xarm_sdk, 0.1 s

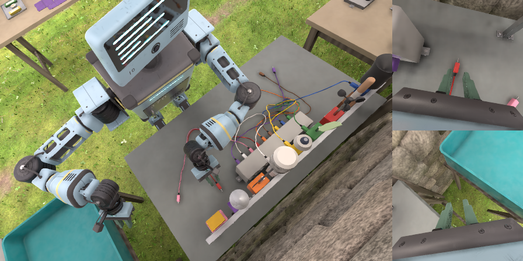R 443 -468 138, 38 -31 -87, -63 -78 0, 26. L 524 -78 54, 50 -2 -86, -5 -100 -1, 26. Base. Camera 683 -125 972, -40 14 -90, 61 78 -16
right.set_servo_cartesian([442.6, -468.1, 137.7, 179.7, -29.6, -38.7])
right.set_gripper_position(199)
left.set_servo_cartesian([524.2, -77.8, 54.3, -179.6, -30.1, -2.9])
left.set_gripper_position(199)
base.move(0.0, 0.0, 0.0)

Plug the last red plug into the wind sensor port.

right.set_servo_cartesian([442.5, -468.2, 137.7, 179.7, -29.6, -38.7])
left.set_servo_cartesian([536.2, -76.1, 30.2, -179.5, -30.1, -4.7])
base.move(0.0, 0.1, 0.0)
